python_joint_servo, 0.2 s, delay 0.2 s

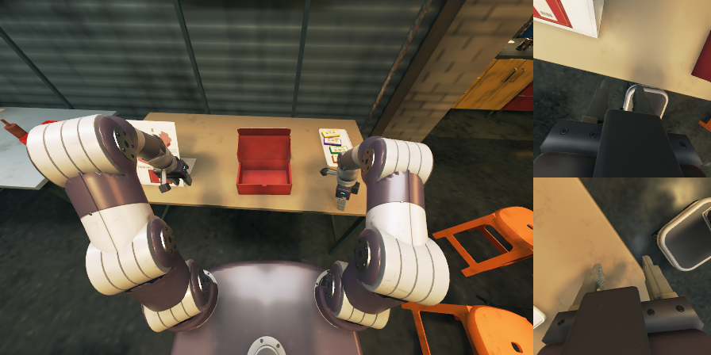R joints 13 8 51 81 -19 45 120, 401 -321 65, -12 -21 -97, -87 49 0, 62. L joints 23 15 15 105 8 34 -29, 444 330 145, 20 0 -98, 0 -100 0, 38. Torso joints 638. Base. Head 0 51. Camera 17 0 708, 62 0 -78, 0 -100 0
right.servo_j([0.231, 0.147, 0.891, 1.414, -0.331, 0.786, 2.097])
right.gripper.move(0.062)
left.servo_j([0.395, 0.270, 0.264, 1.832, 0.138, 0.596, -0.500])
left.gripper.move(0.038)
torso.move(0.638)
base.move(0.000, 0.000, 0.000)
head.move(-0.002, 0.899)

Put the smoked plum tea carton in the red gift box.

right.servo_j([0.235, 0.156, 0.888, 1.408, -0.329, 0.787, 2.090])
left.servo_j([0.388, 0.270, 0.263, 1.831, 0.131, 0.596, -0.488])
base.move(0.011, -0.023, 0.036)
